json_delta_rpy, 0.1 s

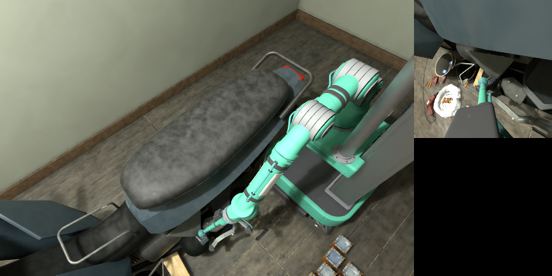R 131 780 405, 27 53 -80, 53 -78 -34, 40. Camera -102 857 1538, 45 -31 -84, -64 -76 -6

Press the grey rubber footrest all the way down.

{"arm": {"position": {"x": -2.5, "y": 2.7, "z": -6.5}}}
